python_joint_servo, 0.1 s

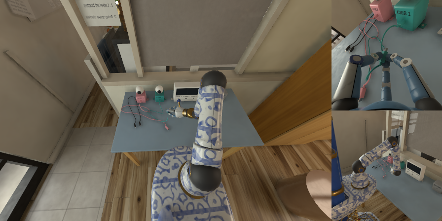R joints 14 54 -3 119 106 62 -29, 543 74 64, 51 71 -48, 27 -66 -70, 3, tips 0 -19 145, 4 1 146, -5 1 146. Torso joints 490. Base. Camera 14 144 786, 60 -5 -80, -9 -100 0
arm.servo_j([0.241, 0.937, -0.052, 2.081, 1.856, 1.074, -0.501])
arm.gripper.move(0.003)
arm.move_thumb(0.000, -0.019, 0.145)
arm.move_index(0.004, 0.001, 0.146)
arm.move_middle(-0.005, 0.001, 0.146)
torso.move(0.490)
base.move(0.000, 0.000, 0.000)

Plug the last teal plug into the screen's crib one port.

arm.servo_j([0.343, 1.000, -0.030, 2.009, 1.852, 1.143, -0.292])
arm.gripper.move(0.033)
arm.move_thumb(0.000, 0.006, 0.130)
arm.move_index(-0.029, -0.017, 0.113)
arm.move_middle(0.029, -0.017, 0.113)
